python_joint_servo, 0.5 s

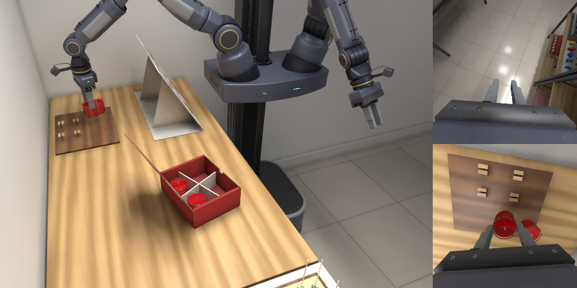R joints 96 36 -2 72 5 51 -27, -7 -724 99, 0 0 -100, -96 -29 0, 53. L joints -56 58 -53 114 16 3 27, 520 145 150, 54 21 -82, 35 -94 0, 26. Torso joints 580. Base. Camera 1248 -635 726, -77 26 -58, 32 95 0
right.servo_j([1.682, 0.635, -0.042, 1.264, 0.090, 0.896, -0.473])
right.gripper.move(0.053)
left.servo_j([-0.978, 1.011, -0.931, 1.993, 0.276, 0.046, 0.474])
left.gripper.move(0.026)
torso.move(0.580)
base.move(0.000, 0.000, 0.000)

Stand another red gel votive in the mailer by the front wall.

right.servo_j([1.506, 0.390, -0.070, 1.475, 0.028, 0.928, -0.297])
right.gripper.move(0.040)
